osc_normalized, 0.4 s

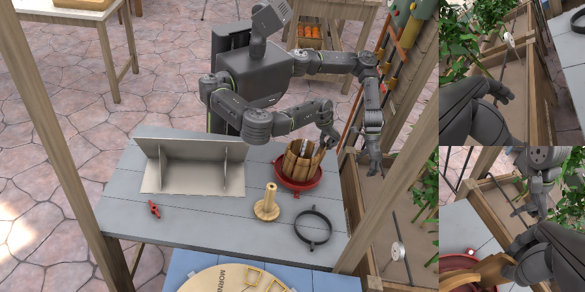R 395 122 925, -1 -20 -98, 46 87 -18, 3, tips 12 32 105, 20 47 105, 4 47 105, -8 36 47, -19 36 43. L 505 272 827, -5 -19 -98, -98 20 1, 69, tips 13 2 104, 19 -80 105, 6 -81 105, -8 -34 55, -18 -34 49. Base. Camera 996 -753 1837, -61 39 -69, 51 86 3

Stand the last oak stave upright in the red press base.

[-0.005, -0.001, -0.036, 0.000, 0.000, 0.014, 1.00, 0.000, 0.000, 0.000, 0.000, 0.000, 0.000, 0.000, 0.000, 0.000, 0.000, 0.000, 0.000, 0.000, 0.000, 0.000, 0.000, -0.002, 0.001, 0.000, 0.000, 0.000, -0.72, 0.000, 0.000, 0.000, 0.000, 0.000, 0.000, 0.000, 0.000, 0.000, 0.000, 0.000, 0.000, 0.000, 0.000, 0.000, 0.000, 0.000, 0.000]
